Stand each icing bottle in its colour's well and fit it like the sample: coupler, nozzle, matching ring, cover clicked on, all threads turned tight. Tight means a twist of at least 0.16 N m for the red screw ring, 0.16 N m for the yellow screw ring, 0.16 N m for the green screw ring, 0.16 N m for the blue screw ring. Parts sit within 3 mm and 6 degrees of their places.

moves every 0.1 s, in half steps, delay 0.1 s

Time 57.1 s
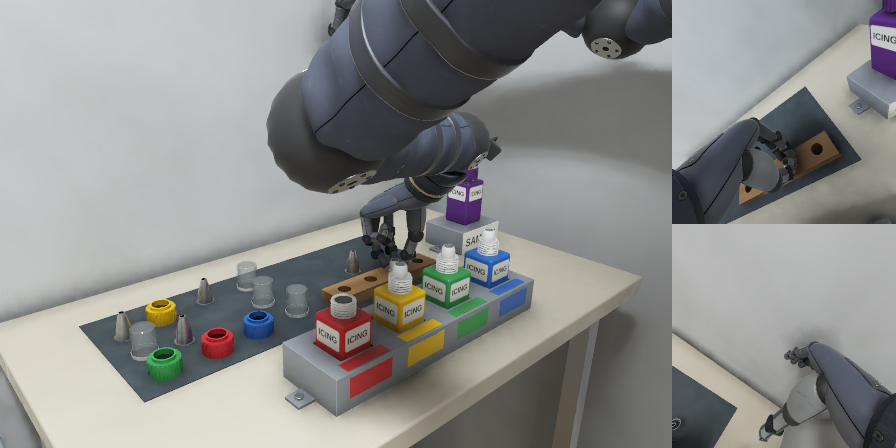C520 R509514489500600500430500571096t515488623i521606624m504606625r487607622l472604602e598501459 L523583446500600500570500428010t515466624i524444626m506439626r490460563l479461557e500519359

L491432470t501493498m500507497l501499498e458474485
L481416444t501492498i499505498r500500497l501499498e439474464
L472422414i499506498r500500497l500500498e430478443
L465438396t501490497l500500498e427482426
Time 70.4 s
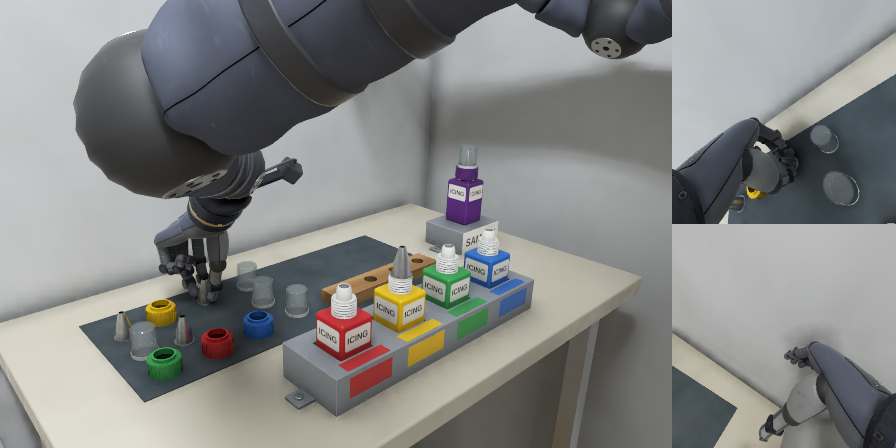C520 R509513489500600500430500571096t515488623i521606624m504606625r487607622l472604602e598501459 L456587428500600500570500429013t515468624i524441625m506441625r490460565l479461559e476512334

L503478497i499506498m500505498r500500497l501499497e489484494
L506456495
L522428479t501490498r500500497l500500498
L542412460r500500497l500500498
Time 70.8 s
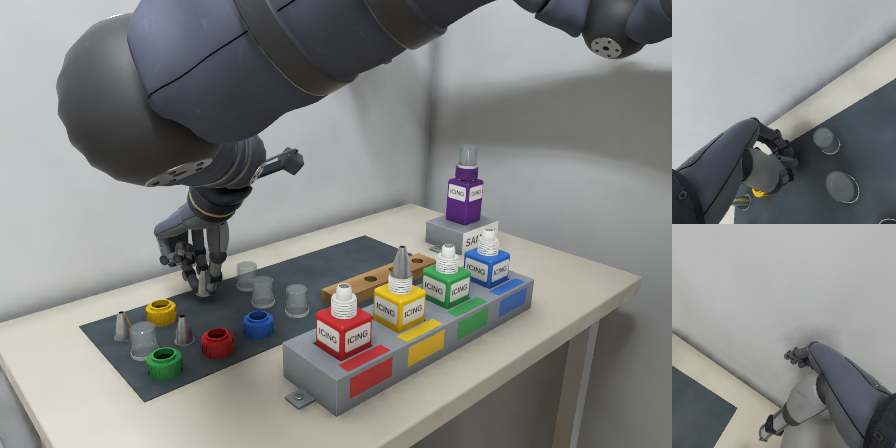C520 R509513489500600500430500571096t515488623i521606624m504606625r487607622l472604602e598501459 L457582428500600500570501429011t515467624i524441625m506441625r490460561l479460555e474510332

L561412443e468468440
L576426429t501490497r500499497l500499498e474474437
L585442421e484484439
L589454417e490492443
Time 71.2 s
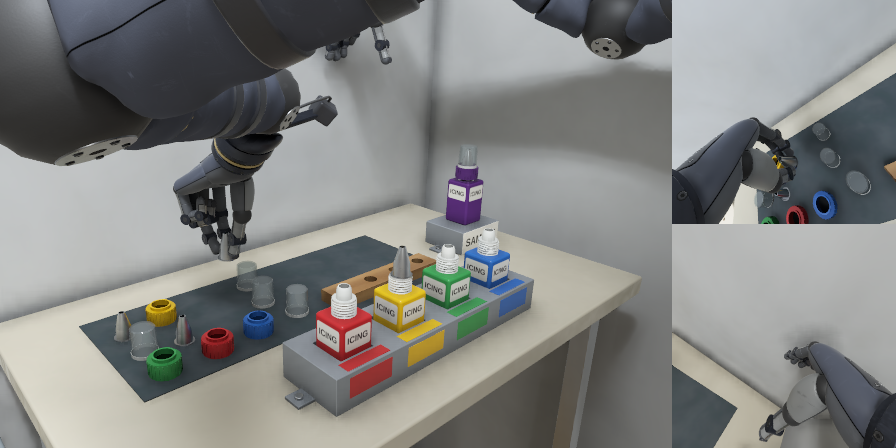C520 R509514489500600500430500571096t515488623i521606624m504606625r487607622l472604602e598501459 L469565416499600501570501429011t515467624i524441625m506441625r491460558l479460553e468504320

L592466414r499499499l500499499e494496450
L593474412e499502458
L590484418e503510465
L582494426r500499499e506516475
